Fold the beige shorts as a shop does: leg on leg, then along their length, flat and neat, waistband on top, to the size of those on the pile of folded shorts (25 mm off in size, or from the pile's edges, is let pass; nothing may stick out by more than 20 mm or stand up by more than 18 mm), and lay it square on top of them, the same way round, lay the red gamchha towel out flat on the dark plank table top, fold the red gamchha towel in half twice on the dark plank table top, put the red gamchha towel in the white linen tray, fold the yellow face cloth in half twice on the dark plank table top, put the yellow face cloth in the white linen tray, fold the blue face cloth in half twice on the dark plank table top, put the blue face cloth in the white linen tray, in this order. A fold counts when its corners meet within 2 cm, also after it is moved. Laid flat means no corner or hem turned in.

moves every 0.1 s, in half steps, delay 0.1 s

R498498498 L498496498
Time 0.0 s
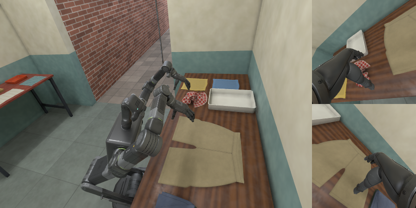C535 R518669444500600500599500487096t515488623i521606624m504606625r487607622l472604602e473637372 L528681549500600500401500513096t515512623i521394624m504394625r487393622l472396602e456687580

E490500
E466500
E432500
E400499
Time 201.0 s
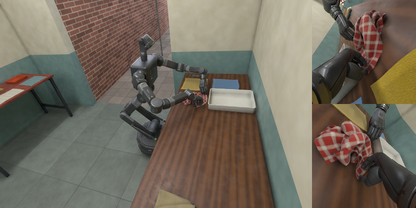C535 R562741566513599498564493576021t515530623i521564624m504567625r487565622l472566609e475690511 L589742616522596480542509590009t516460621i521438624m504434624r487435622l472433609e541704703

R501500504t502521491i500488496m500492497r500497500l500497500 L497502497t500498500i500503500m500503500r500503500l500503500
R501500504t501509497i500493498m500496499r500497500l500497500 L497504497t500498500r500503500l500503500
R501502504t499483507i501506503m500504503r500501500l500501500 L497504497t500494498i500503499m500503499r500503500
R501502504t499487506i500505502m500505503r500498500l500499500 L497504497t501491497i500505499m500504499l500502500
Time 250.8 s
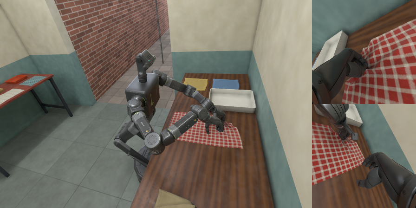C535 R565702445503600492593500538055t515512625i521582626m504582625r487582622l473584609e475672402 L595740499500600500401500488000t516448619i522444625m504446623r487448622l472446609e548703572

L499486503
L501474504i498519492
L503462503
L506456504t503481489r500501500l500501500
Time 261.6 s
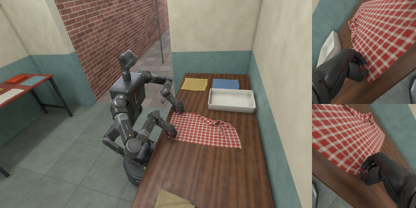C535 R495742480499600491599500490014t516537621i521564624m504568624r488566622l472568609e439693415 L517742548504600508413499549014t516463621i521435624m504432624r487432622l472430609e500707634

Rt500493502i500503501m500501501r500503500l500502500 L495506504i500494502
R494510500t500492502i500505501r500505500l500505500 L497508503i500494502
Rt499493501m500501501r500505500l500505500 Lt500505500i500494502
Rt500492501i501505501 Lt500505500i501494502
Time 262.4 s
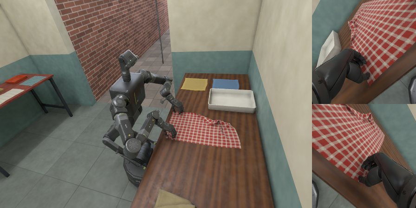C535 R494742481499600491599500489028t515525624i521567625m504569626r488570622l472572609e438693414 L516742548504600507413500549031t515478624i521432625m504430625r487430622l472428609e500707635

Ri501506501 Lt500499500i500496501r500503499l500503500
Rt501495501i501506501 Lt501494499i500501500m500501500r500505499l500505500
Ri500506501 Lt501490498i500503499m500502499
Ri500507502 Lt501492499i500502500m500502500r500502500
L497508503t500499500i500499500m501500500r500498500l500498500
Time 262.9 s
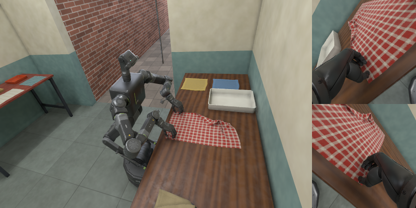C535 R495742481499600491599500489031t514523624i521568625m504569626r488570622l472572609e438693414 L516742548504600507413500549023t516471623i521434624m504431625r487434621l472433609e500707635

R497510499 L495508504t499509502i500494501m500496501r500493500l500493500
L496508506t499507501i500497501m500498500r500495500l500496500
Ri501507501 L496508506t500510501i501492501m500494500r500493500l501493500
Rt501498501 L496508506t500505500i501495501m500498500r500499500l501499500
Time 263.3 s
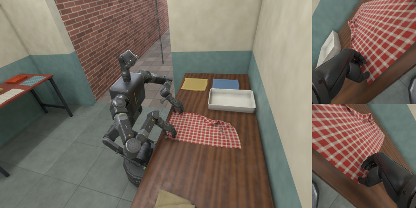C535 R494741481499600492599500490032t515522625i521569626m504569626r488570622l472572609e438693414 L516742548504600507413500549030t515475624i521431625m504429625r487429621l472428609e500707635

Rt501499501 Lt500509500i501491501m500495500r500495500l500495500
Ri500507501 L497508503t500509500i500490501l500496500
Lt500509500i500490501
Rt502499500 Li500490501
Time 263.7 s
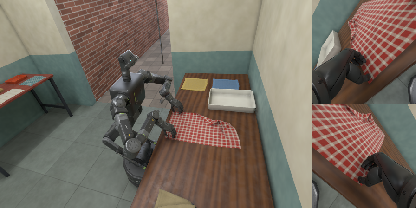C535 R494741481499600491599500490032t515523625i521570626m504569626r488570622l472572609e438693414 L515742549504600507413500549043t515484624i521426625m504424625r487424621l472422609e499707636

Lt500501500
Lt500497500
Lt500496501i501493501
Rt502500500i500505501
Lt500498500
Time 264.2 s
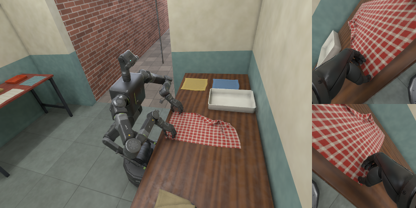C535 R494741481499600491599500490032t515523625i521571626m504569626r488570622l472572609e438693414 L514742549504600507413500549046t515485624i521423625m504423625r487423621l473421609e499707636

Ri500504500 L501510502503500501500t500496499i500501500m500501500r500505500l500505500
L501508502502500499500t500492499i500505500m500502500r500506500
Rt502501499 L500508500500500500500t500494499l500505500
L500508500500500500500t500497500r500503500
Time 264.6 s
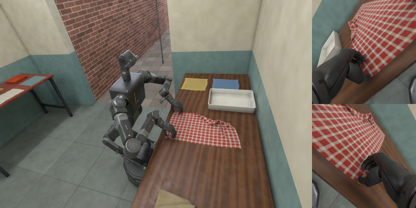C535 R494742481499600492599500490033t515523625i521571625m504569626r488570622l472572609e438693414 L515742549505600507413501549039t515478624i521423625m504425625r487428621l473426609e499707636

Ri500503501 Lm500502500r500502500l500503500
Rt501501500m500499500r500498500l500498500 L499508503t500501500r500502500
Rt500506499i500498500m500498499r500495500l500495500 Lr500502500l500502500
Rt500512498i500495499m500496499
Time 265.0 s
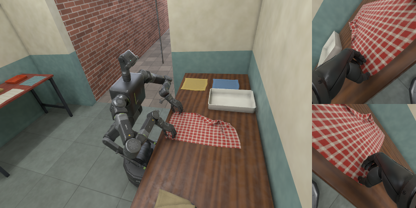C535 R494742481499600492599500490031t516523624i521570625m504569625r488569622l472571609e438693414 L515742549506600506413502549036t515477624i521425625m504427625r487431621l472429609e499707636

Rt501513498i500494499m500496499r500497500
Rt500507499r500498500l500498500 Lt500501501
Rt500500501i500497500r500497500l500497500 Lt500502501
Rt499496501r500497500l500497500
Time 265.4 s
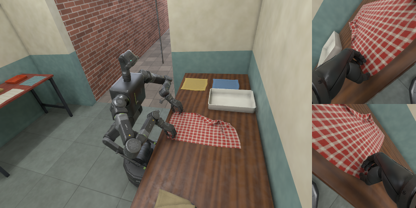C535 R495742481500600492599499489016t516535622i521568625m504564624r488564622l472566609e438693414 L515742549506600506413502549036t515477624i521426625m504427625r487432621l472430609e499707636

Rt499495501i500498500r500497500 Lt500502500m500501500r500501500l500501500
Rl500498500
Rt500496501i500499501m500500501
hold
Ri500499500r500501500l500501500 Lr500499500
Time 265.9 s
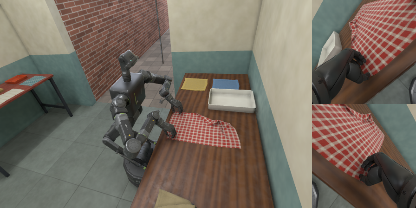C535 R495742481500600492599499489021t515531623i521568625m504564625r488561622l472563609e438693414 L515742549506600506413502549035t515478624i521426625m504428625r487433621l472430609e499707636

R494510500t500498501m500501500r500503500l500503500 L497508503t500501501i500501500r500496500l500496500
R494508500t500498501i500498500r500505500l500505500 L495508504t500498500i500502500r500498500l500499500
R494508500i500501500 L493510504t501491499i500506499m500502500r500501500l500501500
R494508500t500499500r500501500l500501500 L493508504t501482496i500511498m500505499
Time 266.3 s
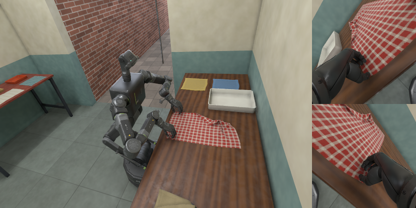C535 R495742481500600491599499489022t515530624i521569625m504565625r488565622l472567609e438693414 L514742549506600506413502549034t515476624i521426625m504428625r487430621l472429609e499707636

R492508501t500504499i500497499m500498499r500496500l500496500 L493508504t503474491i500516496m500508498r500502500l500502500
Rt501511497i500493499m500496499 L495508504t503475490i500516496m500509498r500503500l500503500
R491508499t502519494i499488497m500494498 L495506504t501488496i500510498r500504500l500504500
Rt503526489i499483495m500493497 L496504506t500499501r500505500l500504500
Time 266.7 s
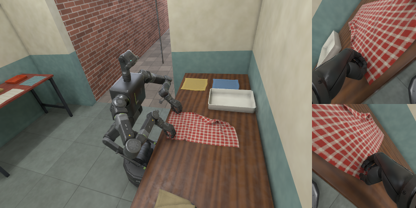C535 R494742481500600491599500489012t516538622i521567625m504562624r488562622l472564609e438693414 L514742550505600506413501549000t518450616i521441622m504438623r487434621l472432610e498707637

R500498500500500500500m500494498r500499500l500499500 L500498500500500500500t497523508i500493503m500496502r500499500l500499500
Rt501513494i500489497m500495499r500498500l500498500 Li500491504m500495503
Li500490504m500496502
Rt502514494i500487497m500495499r500498500l500498500 Li500492503
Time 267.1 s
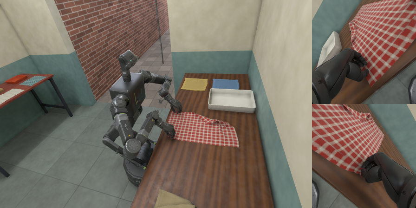C535 R494742481500600492599500490000t517548619i521562624m504558623r488560622l472562609e438694414 L513742549505600506413502550018t515469623i521437625m504435625r487434621l472432610e498707637

Rt501515493r500497500l500498500 Li500492501
Rt501514493i499486496m500495498r500497500l500497500 Lt501502501i500493501
Rt500508497i499490497m500496499r500497500l500497500
Rt499503499i499493498m500498500
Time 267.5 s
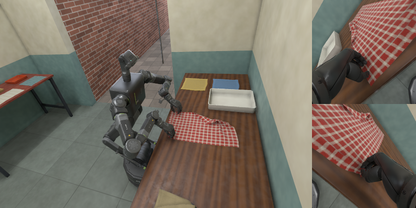C535 R494742481500600492599500489000t517548620i521561625m504556623r488557622l472559609e438693414 L513741549506600506413502550023t515472624i521433626m504434625r487434621l472432610e498707637

Rt499499501i500495499m501499500
R500502500t499498501r500499500l500499500 L501506502t501504500i500494500m500498500r500498500l500498500
R500504500t499495502i500496499m500501500r500501500l500501500 L499508503
R500508500t498490503i500499500m500502501r500503500l500503500 L497508503t501506501i500493500m500497500r500497500l500497500
R500508500t499489503i500498501m500502501 L495508504t501508501i500492500r500497500l500497500
R497508499t499495502i500500501m500499501r500501500l501500500 L493508504t501511501i501491500m500497500r500496500l500496500
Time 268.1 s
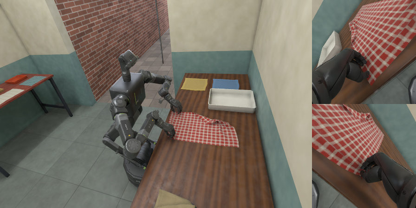C535 R494742481500600491599499489001t516542622i521559624m504557624r488557622l472559609e438694414 L513742550506600506413502550025t515472624i521431625m504432625r487431621l472430610e498707637

R497510499t500497501i500502501m500501500r500498500l500498500 L493510504t501513501i501491500m500496500l500496500
Rt501510497i500497499m500497499r500496500l500496500 L494510506t501514501r500497500
Rt503522491i499490496m500494497r500496500l500496500 L492510507t501517501i500495500m500496500r500496500l500496500
Rt504531484i499484493m500491496 L492510507t501517501
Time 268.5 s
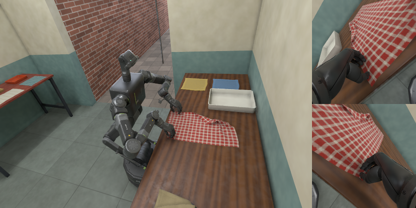C535 R494742481500600492599499489003t515539623i521557625m504557625r488556622l472558609e438694414 L512742550506600506413502550035t515475623i521422625m504428625r487427621l472425610e498707637

R496508499t504527486 L493510504499500498500t501516501
Lt501513501i500502500
R496510499t504526486m501494497r500499500 L495510504499500498500t501498501m500502500r500504500l501503500
Rm501493497l500499500 L497510503t501487499i499506500m500504499
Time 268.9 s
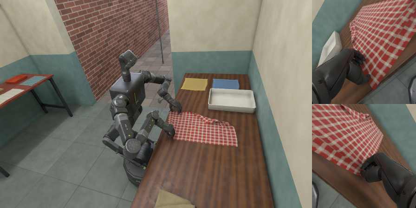C535 R494742481501600492599499490000t516544622i521557624m504554624r488553622l473555609e438694414 L512742550506600505413503550047t515484624i521419625m504425625r487424621l472422610e497707638

Rt503526485 Lt500499500i500502500m500499500r500499500l500499500
L503508501t501497500i500501500m500501500r501500500l500500499
L503508501t501503501i500501500m500497500r500497500l500498500
Ri499483494 Lt501503501
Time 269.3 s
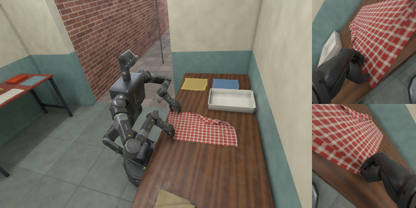C535 R494742481501600492599498489000t516544622i521557624m504554624r488553622l473554609e437694414 L511742551506600506413503550039t514479624i521423625m504426625r487426621l472424609e497707638

R497510499 Lt501503501m500498500
Rt504527486i499483493r500499500 Lt501504501
hold
Rm500493497l500499500
Rt504527485 Ll500499500
Rm501492497 Lt501499500i500501500r500505500l500504500
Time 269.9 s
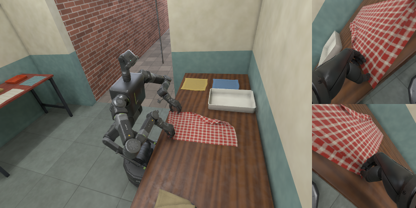C535 R494742481501600492599498490000t515545622i519557625m503554624r488552622l473554609e438694414 L511741551507600505413503550040t515480624i521424625m504424625r487424621l473422610e497707638

Ri501482493 L502510499t501493499i500504500m500502500l500505500
L504508499t501500500i500500501m500500501r500503500l500503500
Rr500499500 L506508498500500500500t501491499i500504500m500502500r500502500l500502500
Rt503528485 L508508498t502480496i500510498m500506499r500502500l500502500
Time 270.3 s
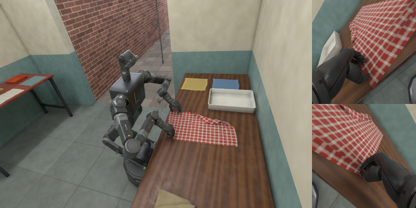C535 R494742480501600491599498489000t517545622i523557625m504553625r488552622l473553609e437694414 L511742551506600506413503550038t514479624i521426626m504425626r487428621l472426610e497707638

Lt503472492i500514496m500509497r500503500l500503500
Rm500493496l500499500 L504508499t503475491i500514496m500509497r500504500l500504500
L502506499t499514504i500495502m500498501r501500500l500500499
L504506499t498524508m500497503r500499500l500499500
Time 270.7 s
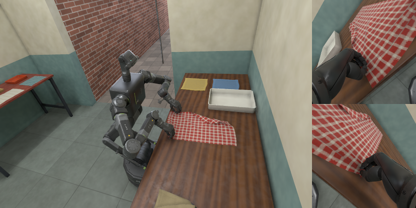C535 R494742480501600491599498489000t517545622i523557625m504552624r488551622l473553609e437694414 L512742550507600505413503550000t517452616i521440622m504435623r487432621l472430610e497707638

L504508501t498521507i500490504m500499502r500500501l500500499
L504512501i500492503r500501500l500501500
L504512501t499511502i501494502
Lt499512502i501493502
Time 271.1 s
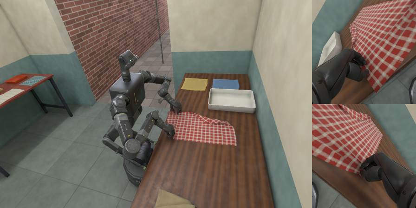C535 R494742480501600491599498489000t517545622i523557625m504552624r488551622l473552609e437694414 L513742550507600505413504550018t515468623i520435625m504433625r488432622l472430609e497707638

Lt499513502i501492502
Lt499513502i501491502
Lt499513502
Lt499514502i501490501
L501512502t499517502i501486501m500498500r500498500l500498500
L503510501504500505500t499518502i501486501
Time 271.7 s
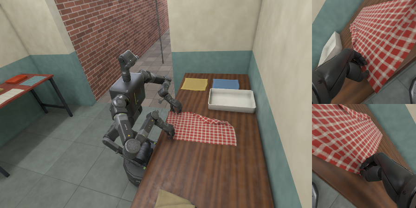C535 R494742480501600491599498489000t517545622i523557625m504552624r488551622l473552609e437694414 L513742550507600505413504550020t515470623i521435625m504433625r488432621l472430609e497707638

L504508501504500507500t499521502i500487501m500497500r500497500l500497500
L504506501505500509500t499521502i500489501m500497500r500497500l500497500
L506506500506498506500t500520501i500488501m500496500r500496500l500496500
L506506498t500516500i500489500m500496500r500496500
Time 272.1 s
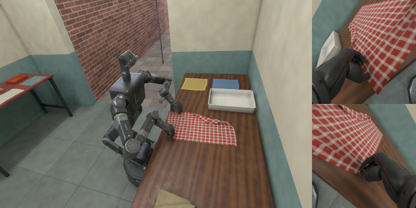C535 R494742480501600491599498489000t517545622i523557625m504552624r488551622l473552609e437694414 L514741549504600506413500550037t515481625i521427626m504429625r488429621l472427609e499707636

L508506498t500498499i500489500m500496500r500496500l500496500
L508506498501500502500t500490499m500497500r500497500
L508506498t500500499i500499500m500502500
L508506498t501490499i500513499m500509499r500505500l500505500
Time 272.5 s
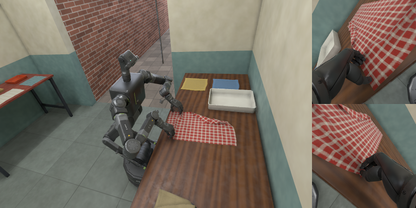C535 R494742480501600491599498489000t517545622i523557625m504552624r488551622l473552609e437694414 L514741549503600508413499549052t515489625i521418626m504425625r488424621l472422609e499707635

L508504498t501500500i501500500m500494500r500495500l500495500
L508504498t500499500i500498500l500493500
L506506498t500502500i500496500m500492500r500495500l500495500
L508506498t500504500i500492500m500494500r500495500l501496500
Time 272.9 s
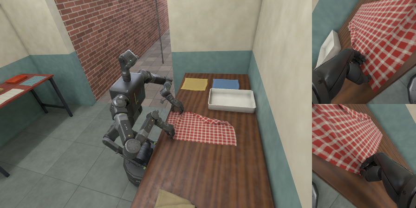C535 R494742480501600491599498489000t517545622i523557625m504552624r488551622l473552609e437694414 L516741548503600508413499549049t515486624i521422625m504422625r487421622l472418609e500707635

L508504498t500502500m500497500r500497500
L508504498t500505500i500488500m500494500r500495500l500495500
L508504498i501490500
Li501492500m500496500
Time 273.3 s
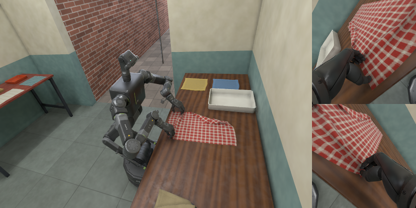C535 R494742480501600491599498489000t517545622i523557625m504552624r488551622l473552609e437694414 L517742548503600508413499549058t515489624i521416625m504416625r487416622l473413609e500707634

Lm500499500r500499500
hold
Li500499500m500501500
Li500500501
Li500501500
Li500501500
Li500502500
Li500503500
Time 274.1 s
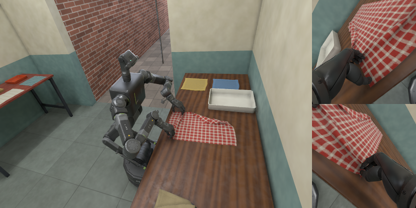C535 R494742480501600491599498489000t517545622i523557625m504552624r488551622l473552609e437694414 L517742547503600507413499549064t515492624i521411625m504414625r487414622l472412609e500707634

L501508502499500498500
L499508503499502496500i500504500
L499508503
L501510502500500500500
hold
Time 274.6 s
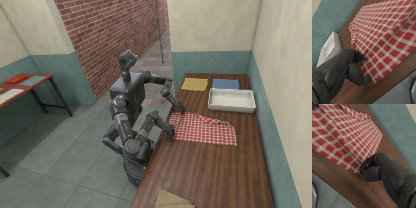C535 R494742480501600491599498489000t517545622i523557625m504552624r488551622l473552609e437694414 L517742547505600507413501550062t515492624i521414625m504414625r487414622l472412609e500707635

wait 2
Lt500498500i500502500r500502500l500503500
L499510503t500499500m500501500r500501500l500501500
L497510503t500498500i500503500m500503500r500502500l500502500
L497510505t500492500i500505500m500502500r500505500l500504500
L497510505t501484499i500509500m500503500r500506500l500505500
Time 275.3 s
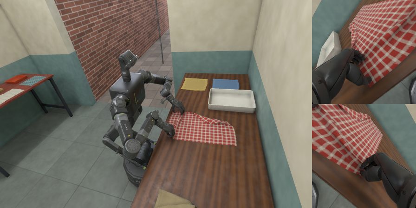C535 R494742480501600492599498489000t517545622i523557625m504552624r488551622l473552609e437694414 L517742547504600506413501549060t515491624i521415625m504416625r487416622l472414610e500707635

L497510505t502475497i500513499m500506499l500504500
L497508505t502475496i500514499m500507499r500504500l500503500
L497508503t501486497i500511499m500507499r500506500l500506500
L495510504t500497500m500505500r500506500l500506500
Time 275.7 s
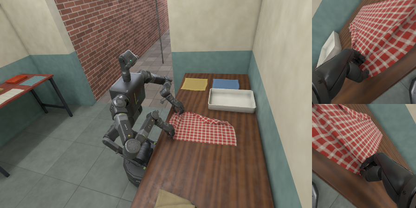C535 R494742480501600491599498489000t517545622i523557625m504552624r488551622l473552609e437694414 L516742548505600506413501549026t516466621i521427624m504423624r487422622l472420610e499707635

Lt500506502i500501500m500501500r500502500l500502500
L495508504t499514503i500496501m500499501r500498500l500498500
L495508504t499517503i500494501m500497501r500496500l500496500
L496508506m500499501r500498500l500498500
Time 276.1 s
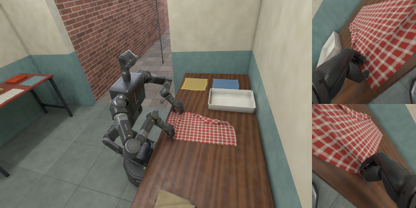C535 R494742480501600491599498489000t517545622i523557625m504552624r488551622l473552609e437694414 L516742548506600506413502549030t516472623i521428624m504425625r487425622l472423610e499708636

L496510506t500512502i501496502
Lt500512502i501496502
Lt500513501
Lt499513501i500495500
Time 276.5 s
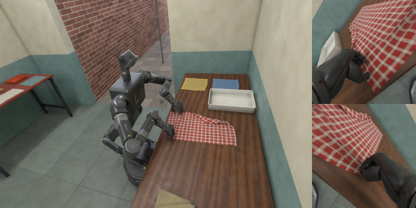C535 R494742480501600491599498489000t517545622i523557625m504552624r488551622l473552609e437694414 L515742548506600506413502549037t515478624i521427626m504424625r487423622l472421610e498707636

Lt499513501
Lt499513501
Lt500514501i501494501
Lt500517501i501492501m500498500r500499500l500498500
L501510502504498501500t500518501
L502508499505498503500t499520500i500490500m500498500r500498500
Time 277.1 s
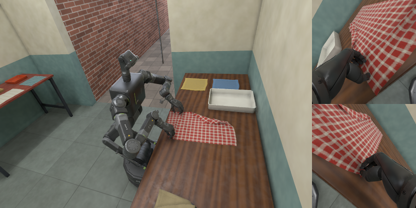C535 R494742480501600492599498489000t517545622i523557625m504552624r488551622l473552609e437694414 L515742548505600506413502549040t515479624i521425625m504423625r487423622l472420610e499707636

L504506499506496506500t499520500i500489500m500498500r500498500l500498500
L504506499504494507500t500519499i500488500m500498500r500498500
L506506498504494505500i500488500m500497500r500497500l500497500
L506506498503494503500t500499500i500498501m500501500r500498500l500499500
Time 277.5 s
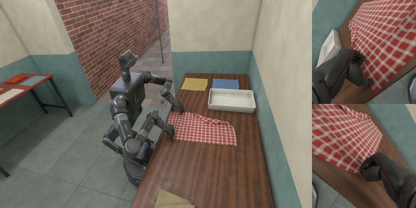C535 R494742480501600491599498489000t517545622i523557625m504552624r488551622l473552609e437694414 L516741548502600509412498547064t515499624i521419625m504421625r487421622l472418610e500708633

L508506498503494501500t500487501i500506500m500503500r500505500l501505500
L508506498503494501500t501484501i500509500m500504500r500507500l501507500
L506506498501494502500t500495500i500496500m500494500r500494500l500494499
L504506501501494502500t500503500i500491500m500491500r500490500l500490500
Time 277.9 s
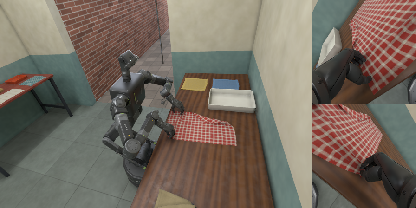C535 R494742480501600492599498489000t517545622i523557625m504552624r488551622l473552609e437694414 L517741547502600509410498543050t515487625i521422625m504423625r487424622l473422610e501709631

L506506500501494502500i500488500m500492500r500491500
L508504498503494501500t500501500i501491500m500498500r500498500l500499500
L508504498503494501500t500503500i501490500m500497500r500497500l500498499
L508506498503494501500i501492500r500497500
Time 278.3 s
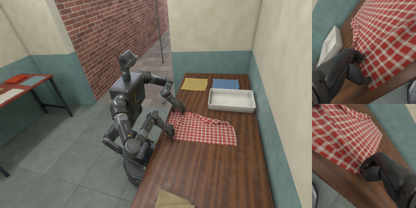C535 R494742480501600491599498489000t517545622i523557625m504552624r488551622l473552609e437694414 L517741547502600509408498540062t515491625i521414625m504414625r487414622l473413610e501710630

L506506498501494502500t500504500i500491500m500496500r500496500l500496499
L506504498501494502500t500503500m500497500r500497500l500497499
L508504498501494502500t500504500i500493500m500496500r500497500l500498499
L508504498501494502500
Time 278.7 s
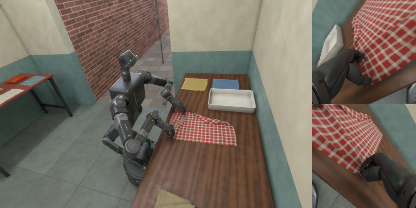C535 R494742480501600491599498489000t517545622i523557625m504552624r488551622l473552609e437694414 L518742546501600509407498537073t515496625i521406625m504410625r487410622l473409608e501711628

L506506498i501498500l500497499
Li501500500r500499500
Li501501500
Li501502500
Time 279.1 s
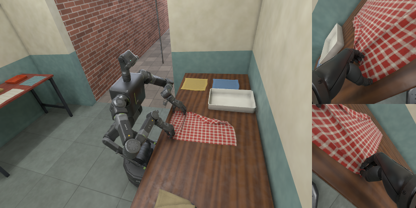C535 R494742480501600491599498489000t517545622i523557625m504552624r488551622l473552609e437694414 L519742546502600509406498535077t515498625i521404625m504408625r487408622l473407608e502711627

hold
Li500503500
Li500504500
Li500505500
L499506503m501500501
L499508504499500498500i500505500
L500508506
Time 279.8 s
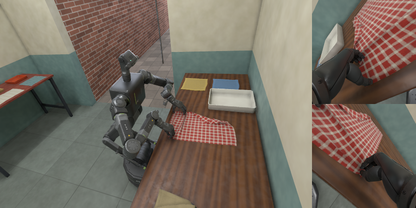C535 R494742480501600492599498489000t517545622i523557625m504552624r488551622l473552609e437694414 L519742546502600509406499534075t515498625i521407625m504408625r487408622l473407608e502711627

hold
L501510504503500501500i500501501
Li500500501
Lm499500500
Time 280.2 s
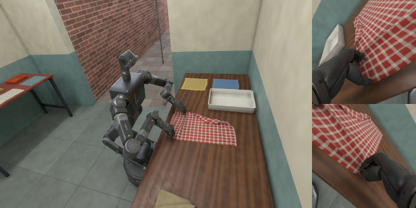C535 R494742480501600492599498489000t517545622i523557625m504552624r488551622l473552609e437694414 L519742546504600508406501535074t515498625i521410625m505408626r487408622l473407608e501711628

L501510504501500502500i500499500
hold
Li500498500m499500500
hold
Lt499500499
Lt499498500i500501500m500501500r500503500l500503501
L499510504t500490501i500506501m501503500r500506500l500505501
